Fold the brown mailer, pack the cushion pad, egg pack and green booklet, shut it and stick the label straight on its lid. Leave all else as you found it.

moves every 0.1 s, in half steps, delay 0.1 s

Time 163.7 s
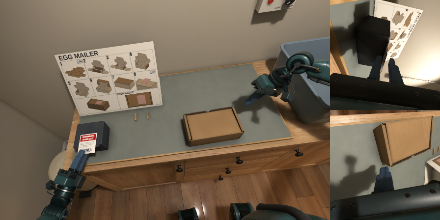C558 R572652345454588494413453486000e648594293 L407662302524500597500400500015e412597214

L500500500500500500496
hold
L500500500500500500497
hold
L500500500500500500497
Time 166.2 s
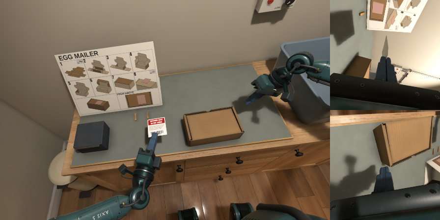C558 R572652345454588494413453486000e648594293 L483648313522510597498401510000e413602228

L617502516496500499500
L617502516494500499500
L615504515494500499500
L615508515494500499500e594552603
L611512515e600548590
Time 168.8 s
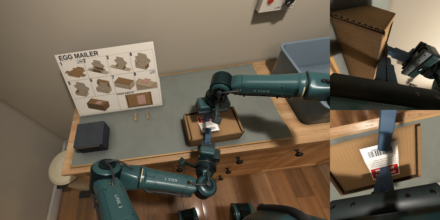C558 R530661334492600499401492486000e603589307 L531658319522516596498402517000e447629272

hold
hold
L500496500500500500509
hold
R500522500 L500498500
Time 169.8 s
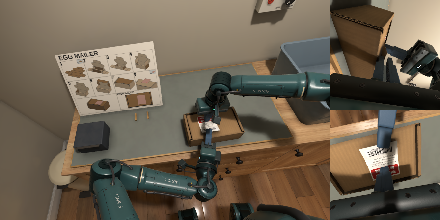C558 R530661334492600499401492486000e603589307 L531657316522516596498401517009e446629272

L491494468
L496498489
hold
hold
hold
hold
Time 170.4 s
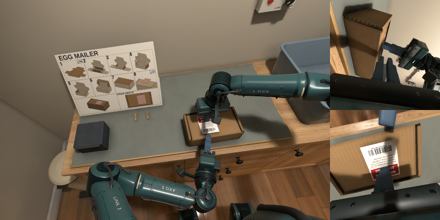C558 R530661334492600499401492486000e603589307 L529656310522516596498401517009e445630270

L499502504
hold
L499502504
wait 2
R500506500 L498494473
R500492498 L496488445
R502486486 L493486438e502516488
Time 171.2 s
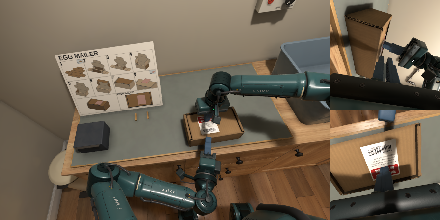C558 R530661334493600499401492486000e603589307 L529655305522517596498402518009e445632269

R506488471 L495488453e503510492
R506500471 L500494474
R505510479
R501518490
R500520498
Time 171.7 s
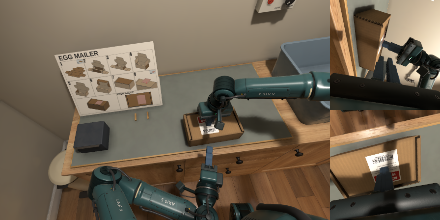C558 R531660328492600499401492486000e606587307 L529653298522516596498402517009e445633268

R500516502
hold
R499504504
R500494502
R502488484
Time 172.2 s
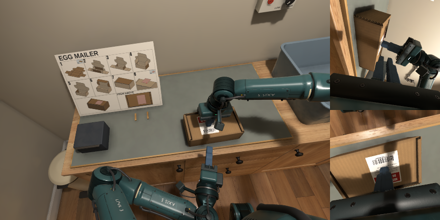C558 R531660328492600499401492486000e606587307 L529653298522516596498402517009e445634268

R505488464
R506500462
R504510474
R502518488
R500520498
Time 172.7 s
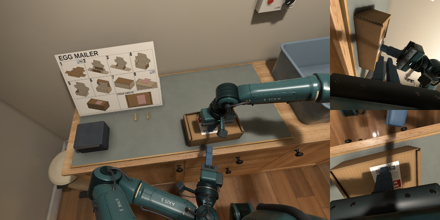C558 R532660321491600500401491486000e609586306 L529653298522516596498402517009e445633268

R499518504
R499518508
hold
hold
hold
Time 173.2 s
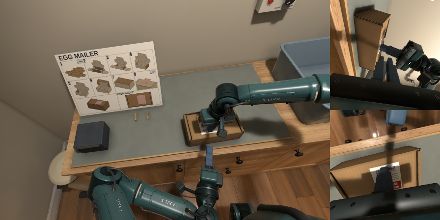C558 R532661322492600499401492486000e608587306 L529653298522516596498401517009e445633268

R499502506 L500500502500500500540
R502482510 L498500502500500500540
R522452517501500504500e527466494 L500500502500500500540
R546430519501500506500e556460488 L500500500500500500540
R567432522501500508500 L502500498500500500533
R581448526499500510500 L500500500
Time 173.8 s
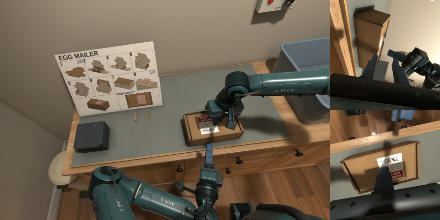C558 R540649326488599499402488486000e618581304 L528653298522516596498401517045e445634268

R589462527498500512500
R593468526498500512500
R595474526499500510500
R591476526499500510500
R580482522497500510500e562504465
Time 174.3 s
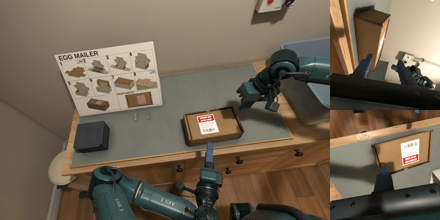C558 R565640333478598498403478486000e642581296 L528653298522516596498402517060e445634268

R562488517497500508500e543498472
R535494511499500504500e522502485
Re507500495
hold
hold
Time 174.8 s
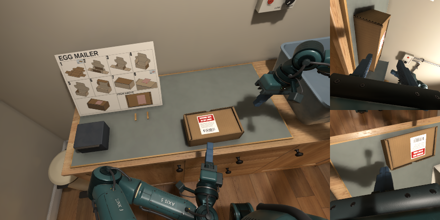C558 R573638336474597497404474486000e648581292 L528653298522516596498402517060e445634268

hold
hold
L500500498
hold
L500500498
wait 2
R500500500500500500540
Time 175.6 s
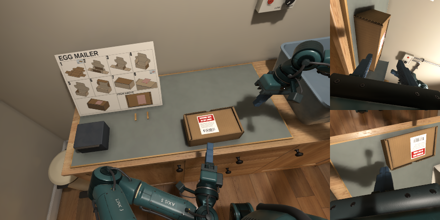C558 R573639336475597497404474486000e648581292 L528653298522516596498402517060e445634268

R500500500500500500540
R500500500500500500540
R500500500500500500540
R500500500500500500540
R500500500500500500533
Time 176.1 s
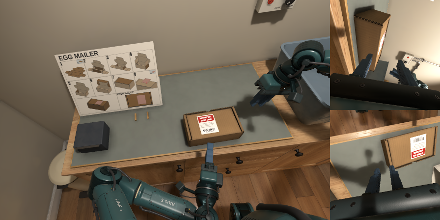C558 R573638336475597497404474486032e648581292 L528653298522516596498402517060e445634268

hold
hold
hold
hold
hold
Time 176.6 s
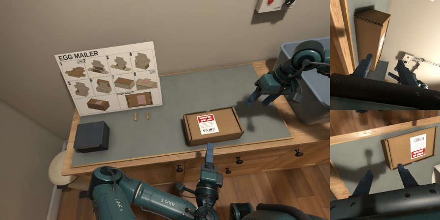C558 R573638336475597497404474486060e648581292 L528653298522516596498402517060e445634268

hold
hold
hold
hold
hold
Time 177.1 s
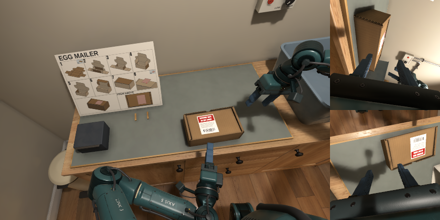C558 R573638336475597497404474486060e648581292 L528653298522516596498402517060e445634268

hold
hold
hold
hold
hold
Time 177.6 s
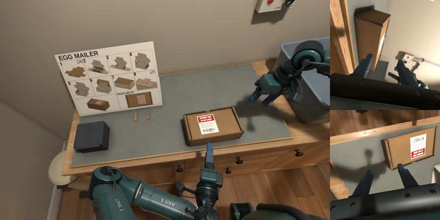C558 R573638336475597497404474486060e648581292 L528653298522516596498402517060e445634268

done
